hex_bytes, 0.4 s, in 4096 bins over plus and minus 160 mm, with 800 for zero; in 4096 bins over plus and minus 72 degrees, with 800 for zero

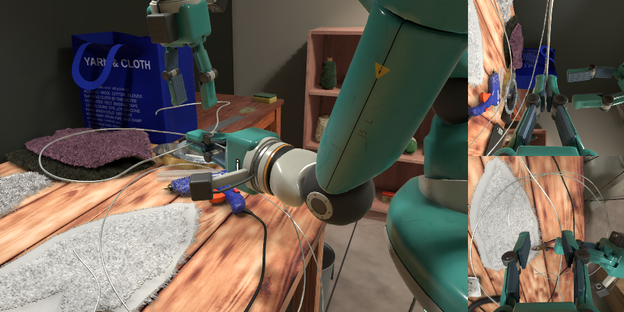R -65 133 577, 10 99 13, 85 -2 -52, 44. L -56 188 531, -69 1 72, 1 -100 2, 1. Camera 446, -1 37 93, 100 2 0

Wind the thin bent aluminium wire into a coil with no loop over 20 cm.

AED7338B87EC7A175E8A7800800800800800800FFF
